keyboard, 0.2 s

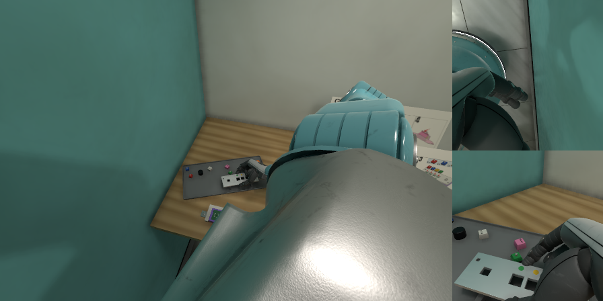R 58 661 443, -63 77 -11, -17 0 99, 26, tips 15 19 124, 18 76 126, 7 44 68. L -285 717 -184, -38 24 89, -12 -97 21, 96, tips 15 12 123, 21 -106 124, 4 -106 125. Base. Head -58 48. Camera 696, 0 74 67, 100 0 0

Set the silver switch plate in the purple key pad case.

R> a4 r9 s7 q9 x15 middle 0 0 -1
